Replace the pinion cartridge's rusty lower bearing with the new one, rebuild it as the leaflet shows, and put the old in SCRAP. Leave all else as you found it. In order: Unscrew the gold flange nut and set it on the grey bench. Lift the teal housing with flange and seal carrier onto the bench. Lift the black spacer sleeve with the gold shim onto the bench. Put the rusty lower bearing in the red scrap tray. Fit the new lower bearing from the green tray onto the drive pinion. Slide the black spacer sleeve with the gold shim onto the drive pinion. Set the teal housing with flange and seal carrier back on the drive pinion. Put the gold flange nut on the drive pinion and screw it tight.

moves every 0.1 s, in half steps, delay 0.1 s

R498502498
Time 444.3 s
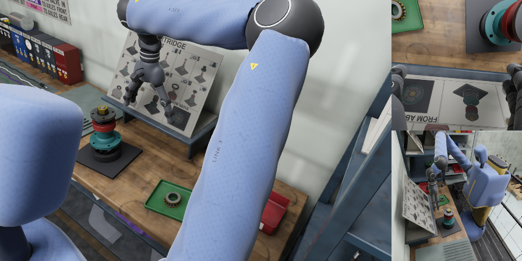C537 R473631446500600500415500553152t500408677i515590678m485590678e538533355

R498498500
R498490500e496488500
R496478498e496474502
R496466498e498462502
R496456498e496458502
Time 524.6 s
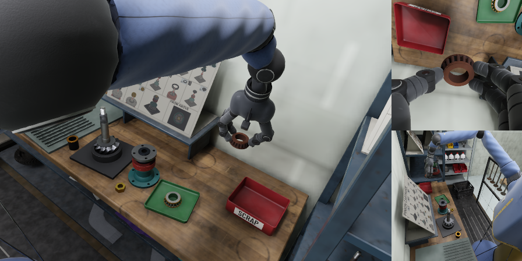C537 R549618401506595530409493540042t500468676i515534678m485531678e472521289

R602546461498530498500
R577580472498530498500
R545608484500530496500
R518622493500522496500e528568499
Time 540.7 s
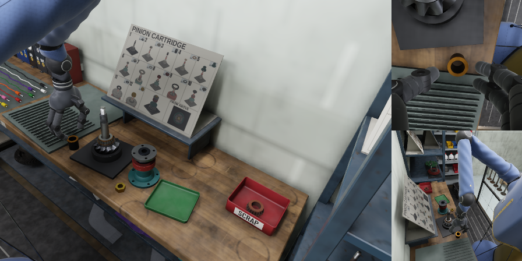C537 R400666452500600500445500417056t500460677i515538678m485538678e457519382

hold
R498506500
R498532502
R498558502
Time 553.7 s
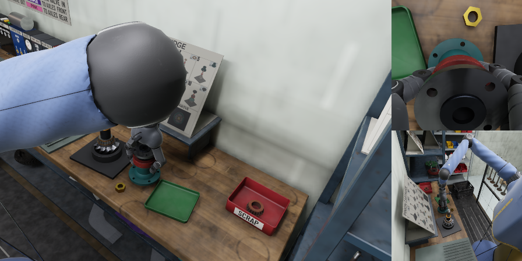C537 R474665420495600503417494555050t500463676i515535678m485536678e482534317

R496372502e467432478
R498376502e467434480
R500374504e463432482
R496374504e461432486
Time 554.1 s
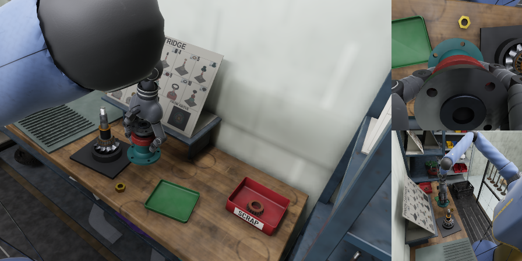C537 R473640420495600503417494555050t500463676i515535678m485536678e476521312

R486376511e460436492
R469384521e462440504
R449398532e465446518
R428430545e474458535
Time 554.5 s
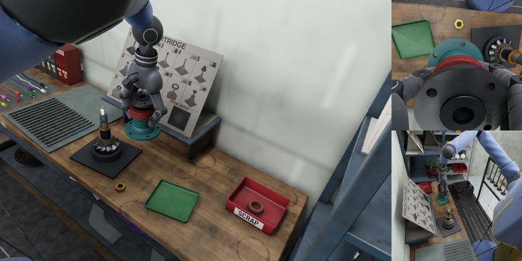C537 R471619422495600503417494555050t500463676i515535678m485536678e470511311

R411458556e480472549
R403482561500500502500e487484559
R405488561e489488561
R409494556e491490558
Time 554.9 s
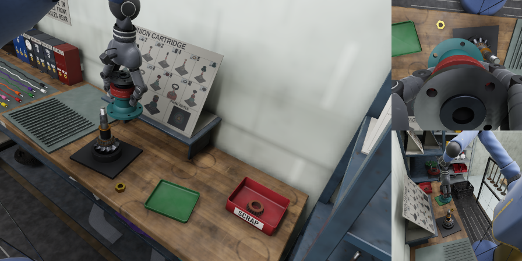C537 R454611432495600503417495555050t500463676i515535678m485536678e466505321

R418498550e491494555
R438504537e496502542
R457508526e499506530
R480506511e501504512
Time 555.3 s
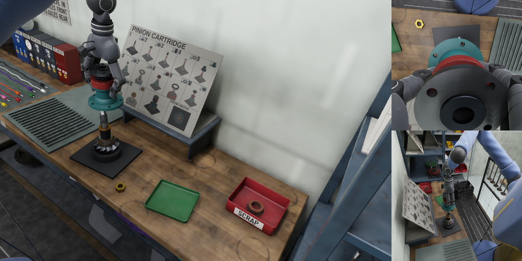C537 R437613442495600503417495555050t500463676i515535678m485536678e464505334

Re500502500
hold
hold
R496512500e506510502
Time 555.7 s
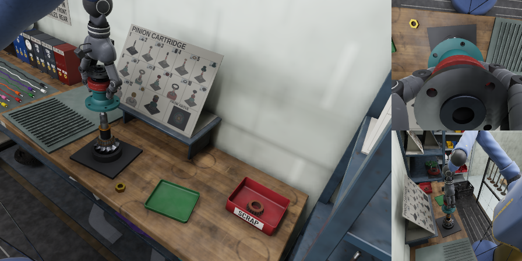C537 R435615443495600503417494555050t500463676i515535678m485536678e465506336

R496538500e514522507
R496556500e519530513
R498558500e519532513
R498556500e519534511
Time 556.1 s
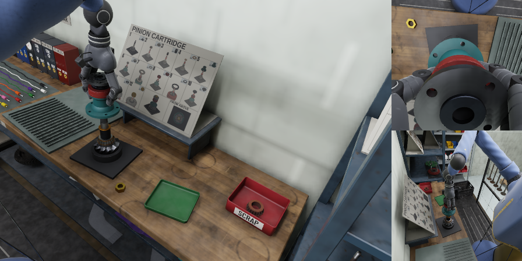C537 R435623443495600503417494555050t500463676i515535678m485536678e468510338

R496552500e517532511
R496544500e511524512
R496538500e510522510
R496536500e510522508
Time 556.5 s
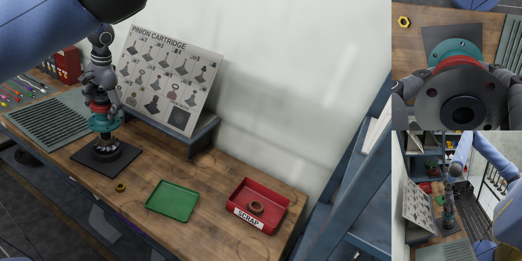C537 R435636443494600503417494555050t500463676i515535678m485536678e472518342

R498538500e510524510
R498538500e508524510
R498536500e508524510
R498534500e508522508
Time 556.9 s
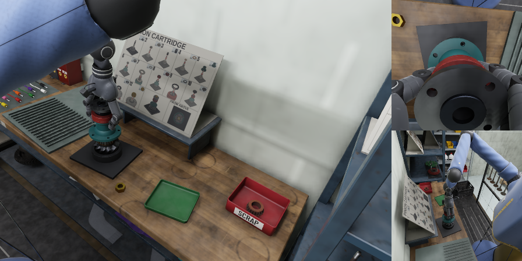C537 R435647443495600503417494555050t500463676i515535678m485536678e474524345

R500532498e508520504
R500514498e504514500
R500498498e500504496
Re498496492
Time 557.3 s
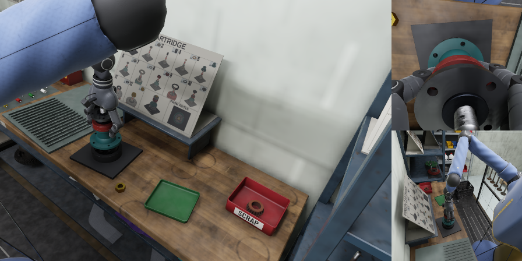C537 R434654443495600503417494555050t500463676i515535678m485536678e476528347

hold
R498502500t500517496i500486497m500486497
Rt500506499i500495499m500495499
R500500498t500499500i500501500m500501500
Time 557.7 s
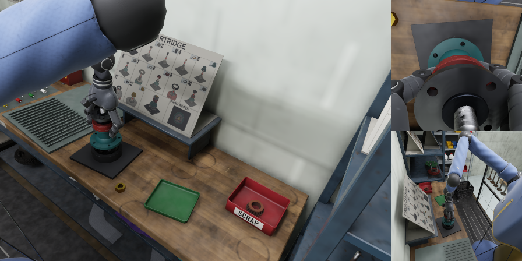C537 R434654444495600503417494555050t500463676i515535678m485536678e476528347

Rt500498500i500502500m500502500
Rt500497500i500502500m500502500
Rt500496500i500503500m500503500
Rt500487501i500512500m500512500
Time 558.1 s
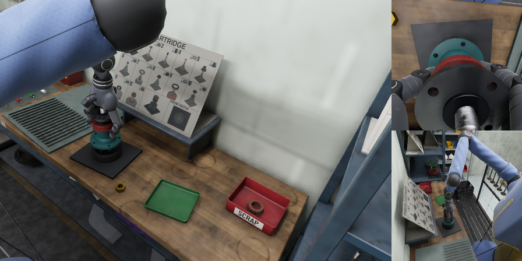C537 R435654443495600504417494555058t500460676i515539678m485540678e476528347

Rt500478500i500523499m500522499
Ri500525499m500524499
Rt500490500i500512500m500512500
Ri500502500m500502500
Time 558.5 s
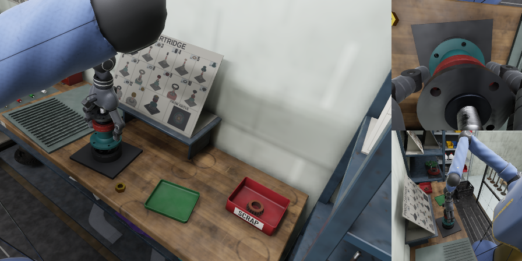C537 R435654443495600504417493555096t500441676i515559678m485559678e477529346

Ri500497500m500497500
hold
hold
R496468502
R498434502e479452481
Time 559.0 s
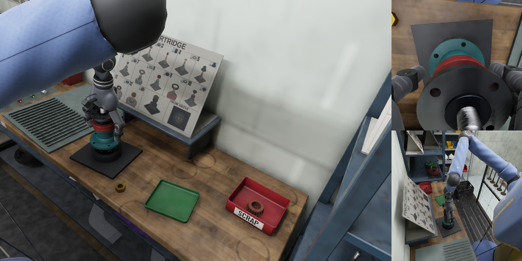C537 R435652443494600504417493555101t500438677i515561678m485561678e476527346

R498402502e471434471
R498388498e466430466
R503386488500490500500e466432454
R517396469498476498500t500503500i500495500m500495500
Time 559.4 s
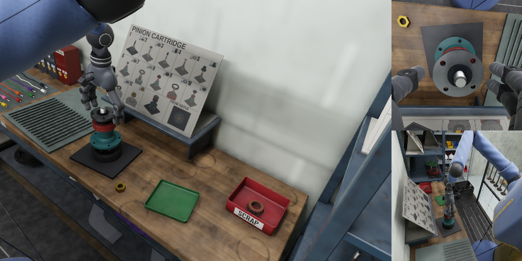C537 R435633443495600504416494554100t500438677i515561678m485561678e471517341

R535430436498454498500t500511500i500488500m500488500
R548466408498436498500i500488500m500488500e483464403
R555494391498428498500t500508500i500488500m500488500e489478394
R555508391498426498500t500505500i500488500m500488500e489486400
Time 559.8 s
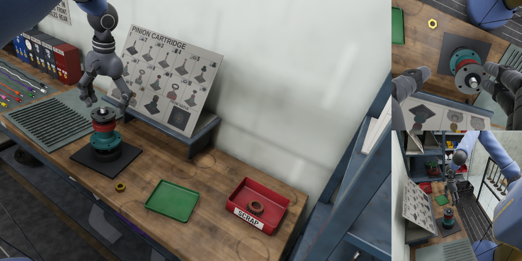C537 R443620427496600502402495521080t500448677i515550678m485550678e466506324

R551534401498426498500t500509500i500488500m500488500e498502414
R544562416500426496500t500511500i500488500m500488500e509518434
R529594441500426496500t500512500i500495500m500495500e520534465
R516614465500426496500t500505500i500496500m500496500e530544497
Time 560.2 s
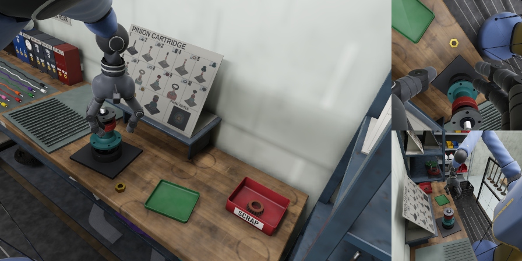C537 R454629408497600500406497467056t500458677i515536678m485536678e466507306

R505626484500426496500t500505500e537552520
R498624496502428496500i500497500m500497500e537556528
R496618500502444496500t500511497i500491498m500491498e537560530
R496608500502462498500t500504499i500497500m500497500e535560526
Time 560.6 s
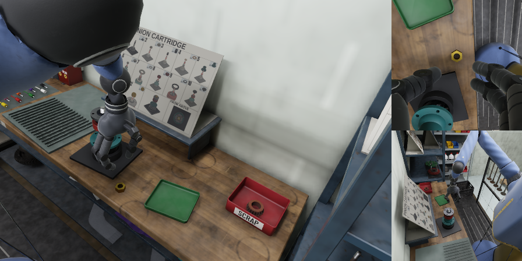C537 R456658404499600499438499422043t500466676i515532678m485532678e476521311

R496588500502480498500t500499500i500502500m500502500e529550521
R496566500e521540513
R496534500t500497501
hold
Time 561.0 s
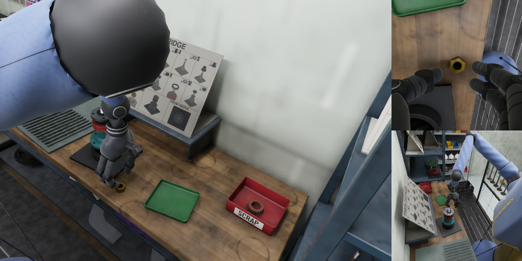C537 R456672404500600500445500417045t500466676i515533678m485533678e480529316

hold
hold
R498524502500510500500
R498546504500518500500
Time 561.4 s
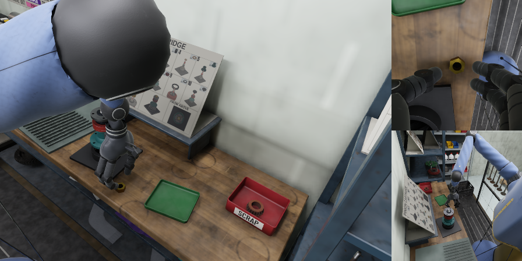C537 R456672404500600500444500417046t500465676i515533678m485534678e480529316

R498552502500514500500
R498540502
R496522502
R496508502
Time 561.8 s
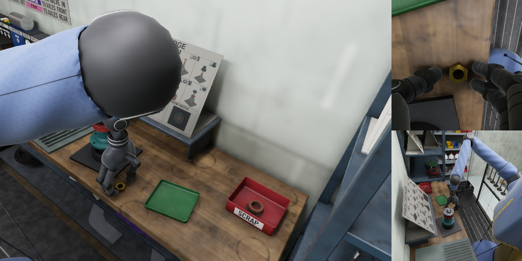C537 R456681405500600500438500422046t500465677i515534678m485534678e484537318

hold
Rt500504500i500497500m500497500
Rt500512500i500489500m500489500
Rt500512500
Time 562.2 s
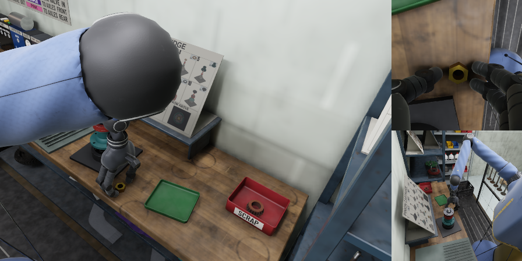C537 R456682405500600500438500422042t500467677i515532678m485532678e484538318

Rt500511500i500489500m500489500
Rt500505500i500496500m500496500
Rt500503499i500499500m500499500
Rt500510496i500493498m500494498
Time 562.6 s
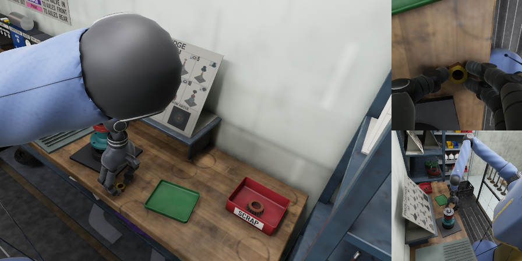C537 R456681405500600500438500422024t500477677i515524678m485523678e484538318

Rt500517493i500487496m500488496
Rt500518492i500485494m500486494
Rt500518493i500484494m500485495
Ri500484494
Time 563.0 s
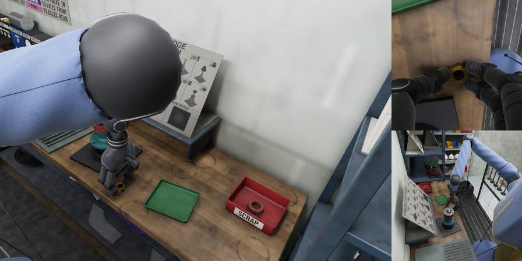C537 R456682405500600500438500422021t500479676i515523678m485521677e484538318

Rt500518493m500487496
hold
R498496500
R498470500e487472489
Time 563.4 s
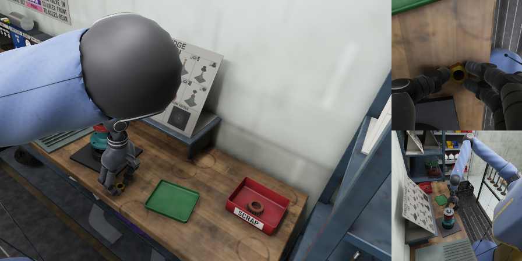C537 R456682405500600500438500422021t500479676i515523678m485521677e484538318

R498440502500496500500e477448481
R496418502500480500500
R496410502500458500500
R498408502500436500500
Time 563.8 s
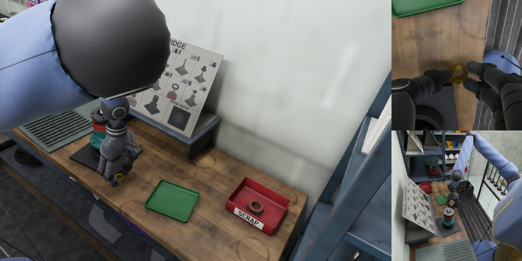C537 R456666405500600501450501413021t500479676i515523678m485521677e478526314

R500410502500422500500e459430474
R500412502498416500500e457428474
R498412502498416500500e455432474
R496412504500416502500e455436474
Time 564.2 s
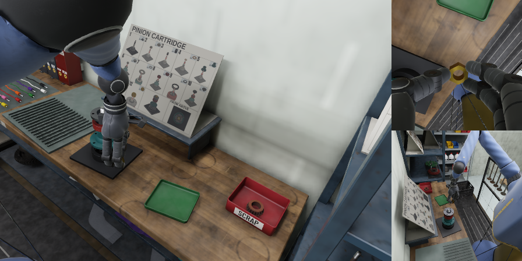C537 R456647405500600500507500400021t500479676i515523678m485521677e470511309

R494412508500416502500
R491414516500416500500
R483420527500414500500e454444502
R474430543500414500500e455446524
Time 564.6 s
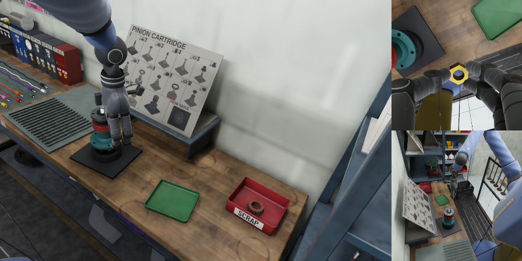C537 R455631407500600501557500418021t500479676i515523678m485521677e463501306

R467444560500416500500e462454542
R461464572500416500500e471464559
R456482576500414500500e475472569
R454494576500416500500e475478573
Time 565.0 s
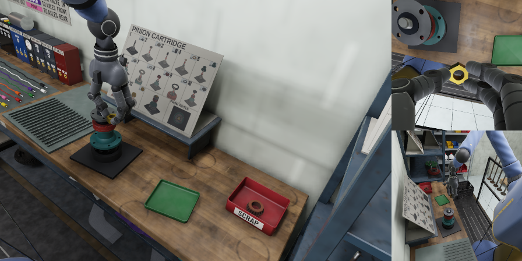C537 R448620419500600500594500467021t500479676i515523678m485521677e454491315

R454498578502416500500e475482575
R454502578502420502500e475486575
R454506576502430502500
R461516564500458500500
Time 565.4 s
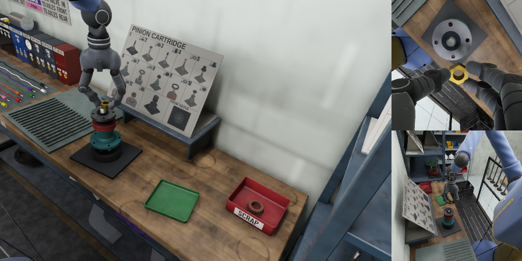C537 R438620435500600500597500526021t500479676i515523678m485521677e448487333

R472522547
R483518525
hold
R498500500
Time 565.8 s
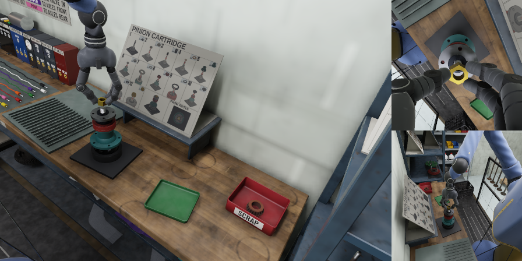C537 R433623443500600499593500537021t500479676i515523678m485521677e447488345

R498500500502500500500
hold
R496504504
R494514504
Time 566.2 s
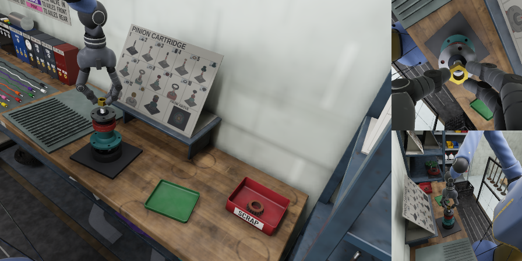C537 R434623443500600500593500537021t500479676i515523678m485521677e447488344

R492526502
R494534500
R496532500
R496520500
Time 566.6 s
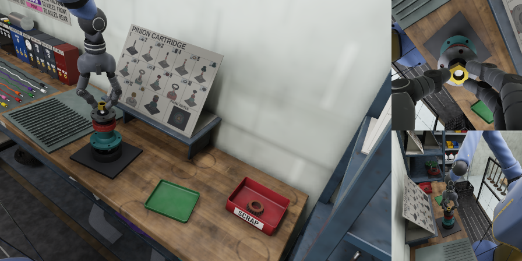C537 R433629443500600500593500537020t500479676i515523678m485521677e449490346

hold
hold
R494502502500522500500t500523490i500479492m500483494
R496502504498548500500t500524489i500478491m500481493
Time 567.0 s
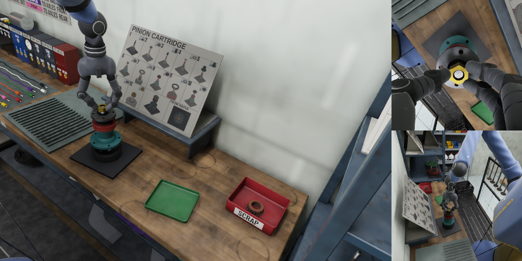C537 R433630443501600501595499532020t500479676i515523678m485521677e450492347

R496502504498572502500e516516499
R496502504500588502500
R496502504500596500500
R496502502500596500500e522524497
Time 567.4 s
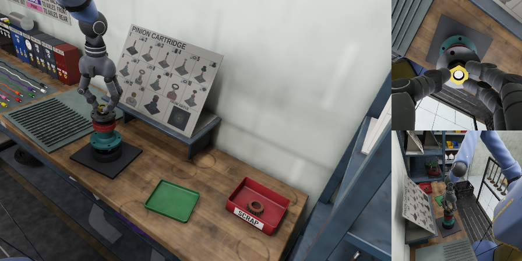C537 R433630444500600500598500482020t500479676i515522677m485521677e453495347

R496504504498596500500
R496504502500596500500
R496502502500596500500e524526493
R498504502500596500500
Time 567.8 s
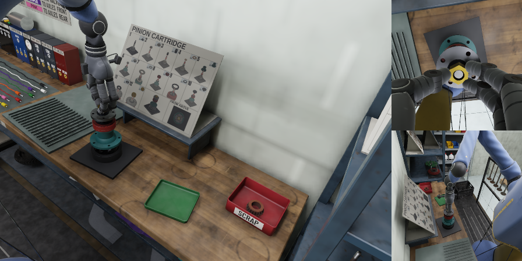C537 R433630444500600500564500423020t500479676i515523677m485521677e458500346

R496504502498596500500
R496504500500596500500e520524495
R496504500500594500500
R496504500500594500500
